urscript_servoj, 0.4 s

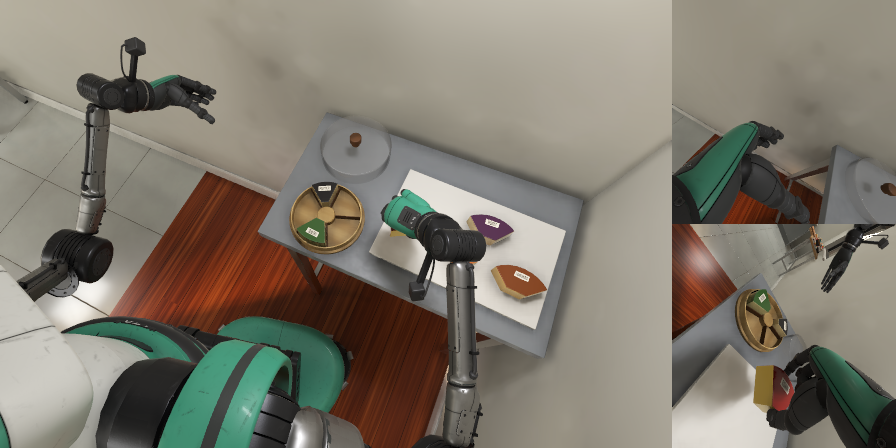R joints -16 56 24 117 83 -65 -71, 428 -369 114, 44 -17 -88, 35 94 0, 33, tips 15 13 124, 15 80 125, 6 43 64, -10 41 57, -21 41 52. L joints 38 11 -9 96 29 -86 64, 600 110 183, 11 -73 -68, -85 -42 31, 96, tips 15 12 123, 21 -106 124, 4 -106 125, -13 -107 122, -28 -104 102. Torso joints 333. Base. Camera 117 -326 819, 36 13 -92, 20 -98 -6
servoj([-0.2863, 0.9759, 0.4238, 2.0396, 1.4411, -1.1388, -1.2426]) # right
rq_move(166) # right
set_thumb([0.015, 0.013, 0.124]) # right
set_index([0.015, 0.080, 0.125]) # right
set_middle([0.006, 0.043, 0.064]) # right
set_ring([-0.010, 0.041, 0.057]) # right
set_little([-0.021, 0.041, 0.052]) # right
servoj([0.6563, 0.1867, -0.1642, 1.6721, 0.5031, -1.5042, 1.1238]) # left
rq_move(0) # left
set_thumb([0.015, 0.012, 0.123]) # left
set_index([0.021, -0.106, 0.124]) # left
set_middle([0.004, -0.106, 0.125]) # left
set_ring([-0.013, -0.107, 0.122]) # left
set_little([-0.028, -0.104, 0.102]) # left
set_torso([0.333])
set_base([0.000, 0.000, 0.0000])

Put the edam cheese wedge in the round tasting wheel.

servoj([-0.2676, 0.9607, 0.3152, 2.1934, 1.0477, -1.0593, -0.7139]) # right
rq_move(204) # right
set_thumb([0.016, 0.029, 0.122]) # right
set_index([0.016, 0.064, 0.123]) # right
set_middle([0.006, 0.044, 0.063]) # right
set_ring([-0.010, 0.043, 0.055]) # right
set_little([-0.021, 0.042, 0.050]) # right
set_base([0.000, 0.000, -0.0001])
